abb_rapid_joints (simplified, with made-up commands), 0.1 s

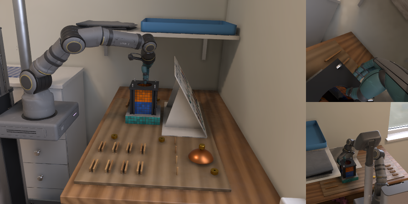R joints 20 42 52 72 -1 68 -71, 512 187 982, 0 -7 -100, -4 100 -7, 24, tips 13 21 105, 19 57 105, 5 57 105. Torso joints 495. Base. Camera 630 -1106 1344, -6 94 -34, 100 7 3
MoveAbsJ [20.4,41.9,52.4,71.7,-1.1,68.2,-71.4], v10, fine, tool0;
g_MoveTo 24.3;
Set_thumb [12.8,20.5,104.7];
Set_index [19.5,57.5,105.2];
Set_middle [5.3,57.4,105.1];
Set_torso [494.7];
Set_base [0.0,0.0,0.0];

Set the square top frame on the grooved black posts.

MoveAbsJ [20.4,41.9,52.3,71.7,-1.1,68.1,-71.5], v10, fine, tool0;
g_MoveTo 9.4;
Set_thumb [13.8,34.5,100.2];
Set_index [19.0,51.5,103.2];
Set_middle [4.8,51.4,103.1];
